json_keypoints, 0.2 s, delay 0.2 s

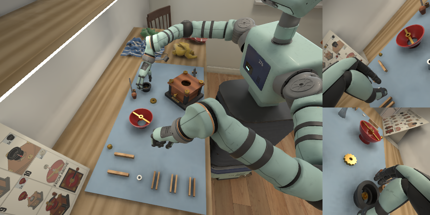R 620 -85 51, 0 0 -100, 65 76 0, 66, tips 13 0 105, 20 78 105, 6 79 105. L 568 323 141, -2 1 -100, -97 25 3, 5, tips 13 -26 104, 13 -52 105, 5 -37 63. Camera 598 555 594, -6 -65 -76, -100 9 0
{"right": {"points": [619.4, -85.0, 170.9, 591.7, -118.2, 51.0, 647.4, -52.4, 50.9], "thumb": [12.5, -0.4, 104.7], "index": [19.7, 78.0, 105.0], "middle": [5.5, 78.9, 105.3]}, "left": {"points": [571.4, 321.7, 261.0, 556.3, 326.4, 141.4, 580.7, 320.2, 140.7], "thumb": [13.0, -26.5, 104.4], "index": [13.0, -51.9, 105.3], "middle": [5.4, -36.7, 62.6]}}

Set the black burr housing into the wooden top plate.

{"right": {"points": [619.4, -84.5, 162.8, 596.7, -112.0, 42.8, 642.8, -57.4, 42.8], "thumb": [12.6, 6.3, 104.7], "index": [19.7, 68.0, 105.0], "middle": [5.5, 70.7, 105.3]}, "left": {"points": [571.4, 321.4, 261.1, 556.2, 326.2, 141.5, 581.0, 319.9, 140.8], "thumb": [13.1, -26.2, 104.4], "index": [12.8, -52.3, 105.4], "middle": [5.3, -36.9, 62.0]}}
